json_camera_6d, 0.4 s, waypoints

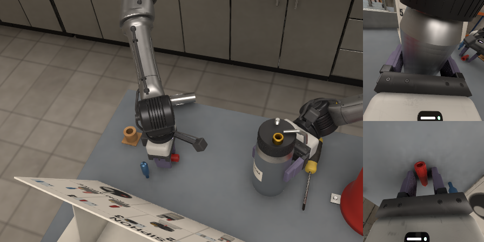R -40 90 994, 9 62 78, -18 78 -60, 36. L 205 92 866, -73 58 -36, -68 -54 51, 78. Camera 843, -9 -62 -78
{"right": {"position": [-0.040, 0.090, 0.994], "rotation": [0.979, 0.088, -0.183, -0.182, 0.779, -0.600], "gripper": 0.036}, "left": {"position": [0.205, 0.092, 0.866], "rotation": [-0.099, -0.613, -0.784, -0.675, -0.537, 0.505], "gripper": 0.078}}

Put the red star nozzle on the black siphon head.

{"right": {"position": [-0.041, 0.090, 0.994], "rotation": [0.979, 0.089, -0.183, -0.183, 0.779, -0.600], "gripper": 0.009}, "left": {"position": [0.205, 0.092, 0.866], "rotation": [-0.100, -0.613, -0.784, -0.675, -0.537, 0.506], "gripper": 0.066}}
